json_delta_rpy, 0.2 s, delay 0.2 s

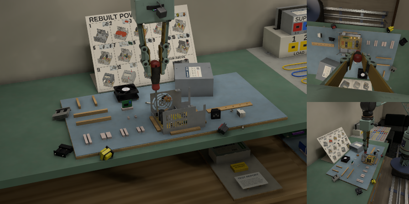R 833 618 210, 1 -2 -100, 48 88 -1, 30. Base. Camera -223 1558 816, 67 -59 -46, -67 -74 -3

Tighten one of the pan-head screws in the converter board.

{"arm": {"position": {"x": 1.2, "y": -0.4, "z": 0.0}, "rotation": {"roll": 0.4, "pitch": 0.3, "yaw": -17.7}, "grip": 0.12}}
